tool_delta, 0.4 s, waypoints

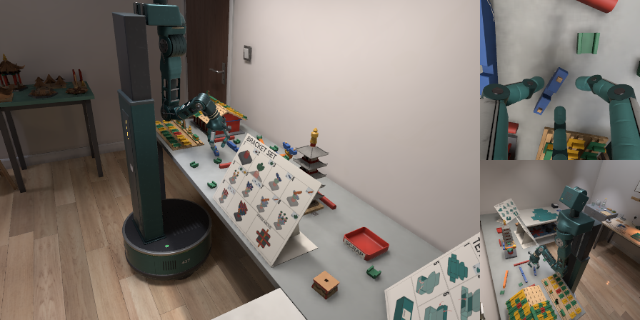R -89 667 1467, 0 100 0, -97 0 -25, 50, tips 0 -34 153, 29 17 152, -29 17 152. Base. Camera 729, 2 45 89, 100 -5 0

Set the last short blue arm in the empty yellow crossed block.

R500500537500500500501t500500500i500500500m500500500 B500500500
